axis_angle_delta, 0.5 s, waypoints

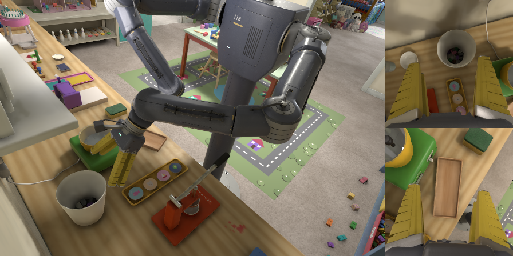R 480 -178 864, 19 -45 -87, -93 -38 0, 110. L 797 34 964, 58 -12 -81, -20 -98 0, 110. Camera 1007 461 1542, -62 -44 -65, -67 73 15

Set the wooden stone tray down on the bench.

done
